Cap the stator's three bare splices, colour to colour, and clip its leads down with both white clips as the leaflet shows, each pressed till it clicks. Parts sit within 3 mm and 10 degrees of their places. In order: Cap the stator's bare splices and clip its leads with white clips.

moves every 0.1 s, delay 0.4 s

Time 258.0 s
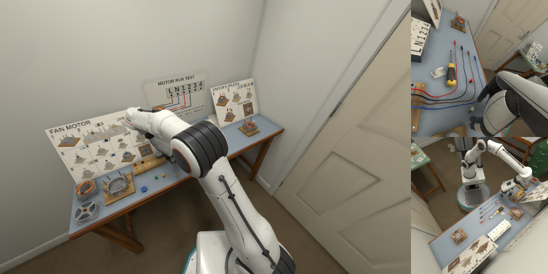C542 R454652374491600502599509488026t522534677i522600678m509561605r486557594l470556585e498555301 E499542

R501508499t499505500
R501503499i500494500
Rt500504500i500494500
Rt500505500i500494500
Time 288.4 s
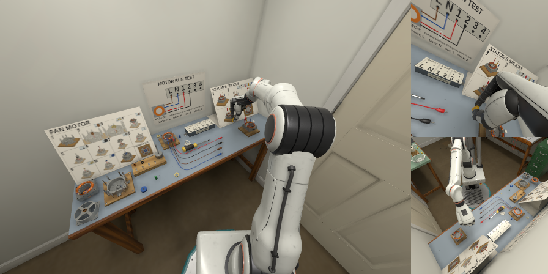C542 R552628440498600503474497596000t521551676i523580678m509564589r485560580l469560572e549549309 E499542

R530510524
R520511516
R510511508
R504507503
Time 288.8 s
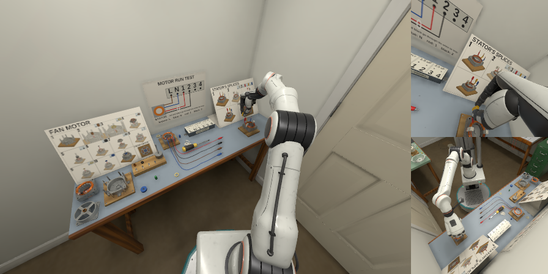C542 R570629455498600503474497596000t521551676i523580678m509564589r485560580l469560572e558564324 E499542

R501504501
hold
R499500499
R500499499
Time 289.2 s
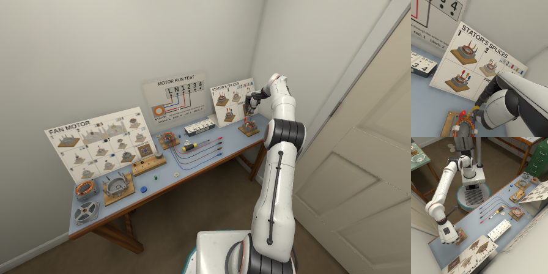C542 R578634461498600503474496596000t521551676i523580678m509564589r485560580l469560572e562572329 E499542

hold
hold
hold
hold
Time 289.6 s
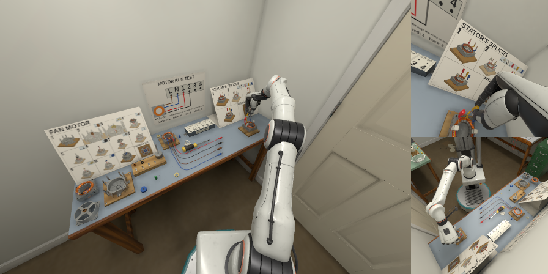C542 R578635461498600504474496597000t521551676i523580678m509564589r485560580l469560572e561572329 E499542

hold
R498499499
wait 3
R499501500498499499500
R498504500497499498500
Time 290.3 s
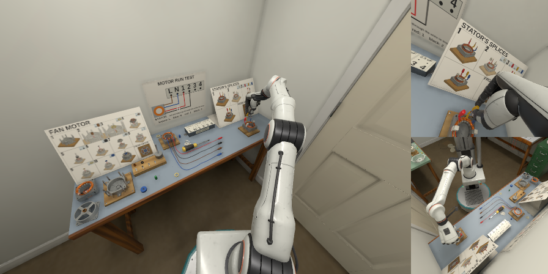C542 R578635461498600504474496597000t521551676i523580678m509564589r485560580l469560572e561572329 E499542

R498505500498499498500
R500502499499500499500
R500502499
R499502499
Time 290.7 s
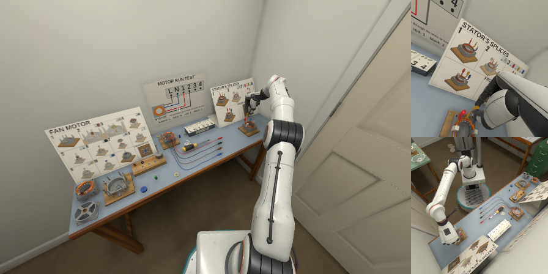C542 R578636462500600501473499596000t521551676i523580678m509564589r485560580l469560572e561574331 E499542

R499503499
R500503499
hold
hold
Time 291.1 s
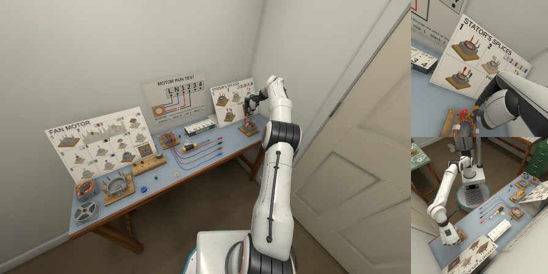C542 R578637462501600500473500596000t521551676i523580678m509564589r485560580l469560572e561575331 E499542

hold
R499502499t502514496i502486495
R499506499t503516495i503484494r500501499
R500508499
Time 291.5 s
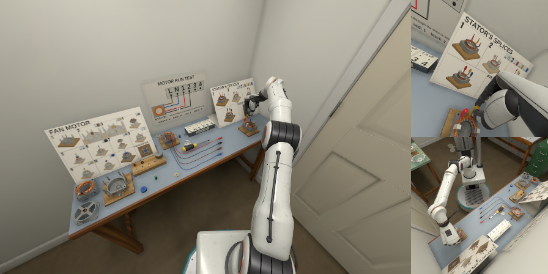C542 R578639462501600500473500596000t521551676i523580678m509564589r485560580l469560572e561575331 E499542

R500507499
R499507499
R499509499
hold
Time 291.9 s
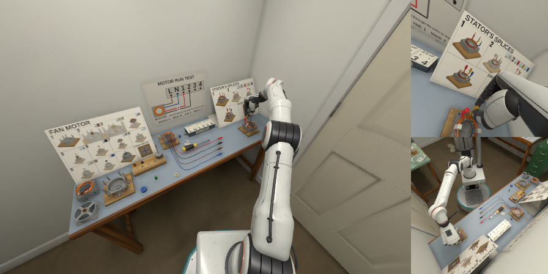C542 R578640462501600501473500596000t521551676i523579678m509564589r486561579l469560572e561575331 E499542

hold
R499503499
R499499499
R499496498
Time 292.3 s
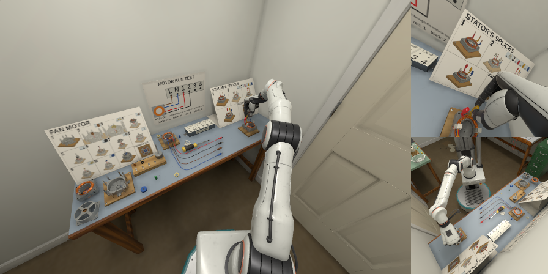C542 R578641462501600501473499596000t521551676i523578678m509564589r486561579l469560572e561575332 E499542

R499494498
R499494499
hold
hold
R499497499t502509498i501492498
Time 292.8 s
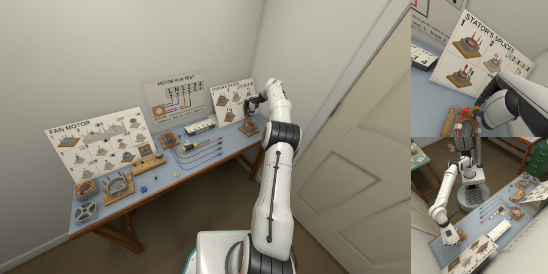C542 R578640462501600500473500596000t521551676i523579678m509564589r486561579l469560572e561575331 E499542

R500499498t500499500i500501500
R500498498
R499496499t500498500i500501500
R497487498t500498500i500501500
R492479497500499500500t500497500i499503500
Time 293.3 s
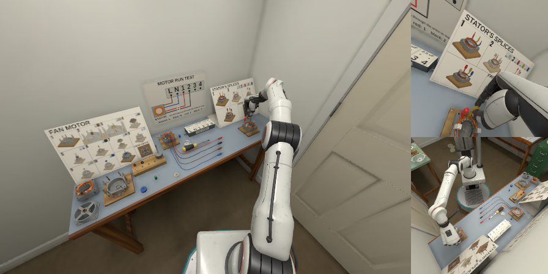C542 R578640462501600500473500596000t521551677i523580678m509564589r486561579l469560572e561575331 E499542

R480473494500498500500t500492500i498509500m500497504r500498505l501498505
R466474490500497500500t500488500i498514500m500499505l500498504
R456481488501496500500t501487500i499515500m500498510r500497510l501497508
R451489486500496500500m500500507r500499506l500499505
